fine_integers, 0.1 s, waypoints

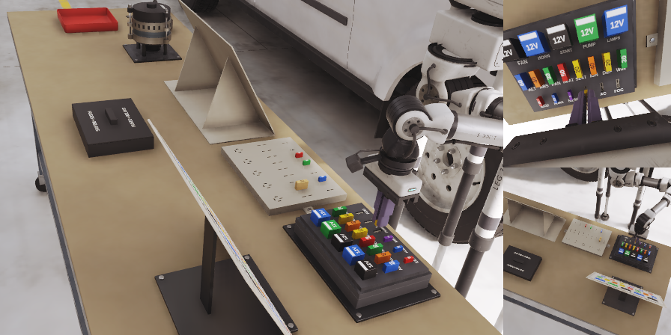R 575 243 62, -1 -1 -100, 0 -100 1, 4. Base. Camera 1222 896 687, -40 -75 -52, -90 42 9
57501,24306,6173,31342,2,-94,441,0,0,0

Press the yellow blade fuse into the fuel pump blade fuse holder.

57499,24455,5876,31457,-64,-97,41,28,-23,-3
